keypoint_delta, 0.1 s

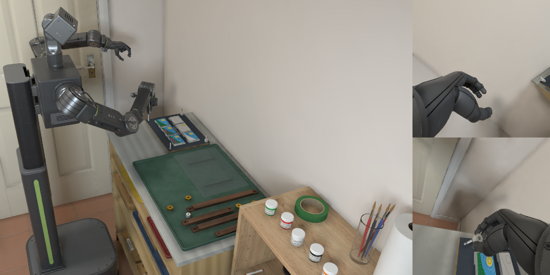R -253 1083 2021, 0 100 -1, 6 1 100, 10, tips 12 26 104, 20 50 105, 5 49 105, -9 36 47, -18 35 43. L -394 843 2181, 36 91 22, -78 42 -47, 28, tips 13 -19 104, 20 -59 105, 5 -60 106, -8 -34 56, -18 -33 50. Base. Camera 2000, 3 52 85, 100 -6 0

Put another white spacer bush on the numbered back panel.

R500505501501501512500500491t501512496i499493498m501496498r500500500l500500500 L500500499t500500500i500500500m500500500r500500499l500500500 B500500500
